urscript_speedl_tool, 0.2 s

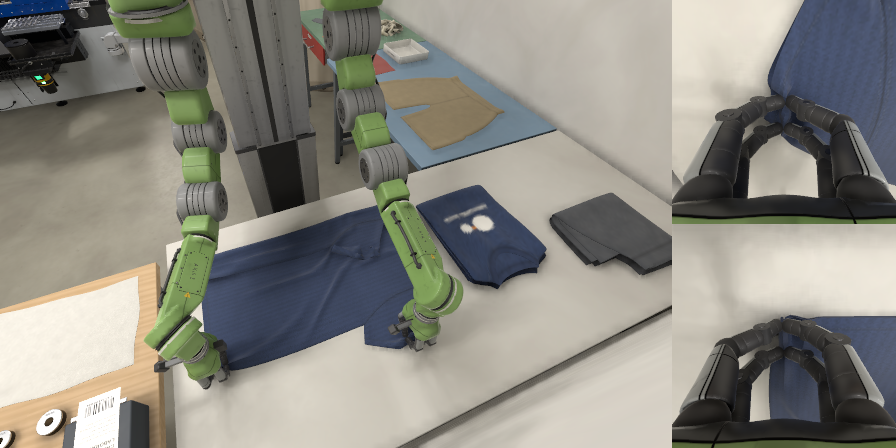R -300 803 193, 0 100 0, -37 0 93, 0, tips 18 -8 145, 18 5 144, -18 7 144, -18 -8 144. L 195 803 273, 0 100 0, -37 0 93, 0, tips 18 8 144, 18 -7 144, -18 -8 144, -18 7 144. Base. Camera 817, -1 78 63, 100 1 0

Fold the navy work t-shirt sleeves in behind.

speedl(in_tool([0.000, -0.007, -0.016, 0.00, 0.00, 0.00]), a=5) # right
rq_move(255) # right
set_thumb([0.000, 0.000, 0.000]) # right
set_index([0.000, 0.000, 0.000]) # right
set_middle([0.000, 0.000, 0.000]) # right
set_ring([0.000, 0.000, 0.000]) # right
speedl(in_tool([-0.002, -0.007, -0.020, 0.00, 0.00, 0.00]), a=5) # left
rq_move(255) # left
set_thumb([0.000, 0.000, 0.000]) # left
set_index([0.000, 0.000, 0.000]) # left
set_middle([0.000, 0.000, 0.000]) # left
set_ring([0.000, 0.000, 0.000]) # left
set_base([0.000, 0.000, 0.00])
